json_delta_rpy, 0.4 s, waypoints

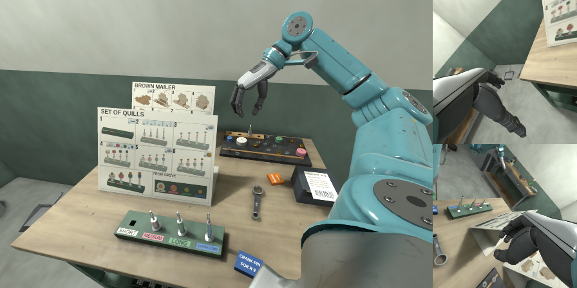R 399 -449 1104, 0 2 -100, 56 83 1, 27, tips 15 26 124, 24 68 125, 6 68 125. L 516 236 1001, 0 0 -100, -100 0 0, 96, tips 15 12 123, 21 -106 124, 4 -106 125. Base. Head -46 36. Camera 155 -63 1313, 56 -58 -59, -72 -70 0

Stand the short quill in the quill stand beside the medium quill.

{"right": {"position": {"x": 39.8, "y": -94.9, "z": -15.2}, "rotation": {"roll": -0.7, "pitch": -0.3, "yaw": -24.2}, "thumb": {"thumb_x": -0.3, "thumb_y": -0.7, "thumb_z": 0.0}, "index": {"index_x": 0.0, "index_y": 0.1, "index_z": 0.0}, "middle": {"middle_x": 0.0, "middle_y": -0.8, "middle_z": 0.0}}, "left": {"position": {"x": 0.2, "y": -0.1, "z": -0.1}, "rotation": {"roll": 0.1, "pitch": 0.1, "yaw": -0.1}}, "base": {"forward": 0.6, "left": -0.3, "turn_left": 0.0}, "head": {"pan": 0.1, "tilt": 0.0}}
